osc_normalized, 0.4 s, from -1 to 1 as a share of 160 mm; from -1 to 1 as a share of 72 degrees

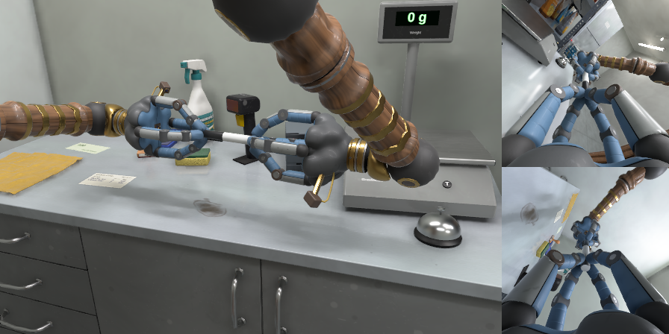R 776 13 177, 0 100 1, 26 0 97, 11, tips 0 -14 178, 15 1 178, -2 16 177, -15 -1 178. L 775 150 180, 2 -100 -2, 9 -2 100, 2, tips 0 9 175, 13 -2 177, 0 -13 178, -13 -1 177. Camera 82 -337 430, 82 44 -36, 46 -89 -3

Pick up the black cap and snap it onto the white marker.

[0.004, -0.003, 0.001, 0.004, 0.073, 0.000, 1.00, 0.000, 0.000, 0.000, 0.000, 0.000, 0.000, 0.000, 0.000, 0.000, 0.000, 0.000, 0.000, 0.001, -0.002, 0.001, 0.006, -0.005, 0.000, 1.00, 0.000, 0.000, 0.000, 0.007, 0.001, 0.000, -0.006, -0.011, 0.001, 0.000, 0.000, 0.000]
